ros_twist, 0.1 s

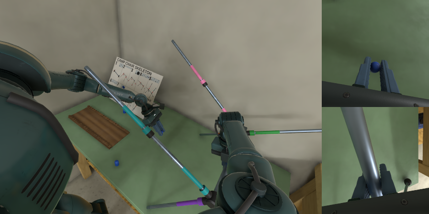R 607 -107 175, 13 -30 -94, 40 -86 33, 18. L 523 239 70, 36 -52 -77, -82 -57 0, 19. Base. Camera 206 -227 677, 42 67 -61, 87 -48 8

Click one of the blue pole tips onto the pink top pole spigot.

right_twist: {linear: {x: 0.000, y: 0.000, z: 0.000}, angular: {x: 0.00, y: 0.00, z: 0.00}}
right_gripper: {position: 0.000}
left_twist: {linear: {x: 0.000, y: 0.092, z: 0.244}, angular: {x: -0.47, y: -0.03, z: 0.15}}
left_gripper: {position: 0.000}
cmd_vel: {linear: {x: 0.000, y: 0.000}, angular: {z: 0.00}}
